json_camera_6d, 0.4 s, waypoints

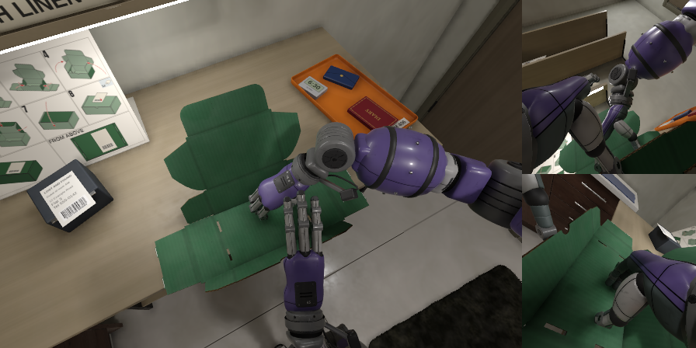R 37 83 616, 0 44 90, -94 31 -16, 50, tips 15 13 125, 21 78 125, 4 79 125, -13 80 121. L 79 105 501, -4 -61 79, 4 79 61, 96, tips 8 29 114, 27 -143 97, 4 -153 102, -18 -145 97. Base. Camera 1500, -1 -47 -88
{"right": {"position": [0.037, 0.083, 0.616], "rotation": [0.346, 0.842, -0.414, -0.938, 0.308, -0.156], "gripper": 0.050, "thumb": [0.015, 0.013, 0.125], "index": [0.021, 0.078, 0.125], "middle": [0.004, 0.079, 0.125], "ring": [-0.013, 0.080, 0.121]}, "left": {"position": [0.079, 0.105, 0.501], "rotation": [0.998, -0.058, 0.009, 0.040, 0.790, 0.612], "gripper": 0.096, "thumb": [0.008, 0.029, 0.114], "index": [0.027, -0.143, 0.097], "middle": [0.004, -0.153, 0.102], "ring": [-0.018, -0.145, 0.097]}, "base": [0.000, 0.000, 0.000]}

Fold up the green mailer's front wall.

{"right": {"position": [0.039, 0.088, 0.626], "rotation": [0.346, 0.842, -0.415, -0.938, 0.310, -0.154], "gripper": 0.049, "thumb": [0.014, 0.017, 0.125], "index": [0.021, 0.081, 0.125], "middle": [0.004, 0.079, 0.125], "ring": [-0.013, 0.081, 0.121]}, "left": {"position": [0.052, 0.060, 0.514], "rotation": [0.977, -0.195, 0.091, 0.122, 0.848, 0.515], "gripper": 0.096, "thumb": [0.004, 0.027, 0.115], "index": [0.026, -0.143, 0.097], "middle": [0.004, -0.154, 0.102], "ring": [-0.018, -0.145, 0.097]}, "base": [0.000, 0.000, 0.000]}
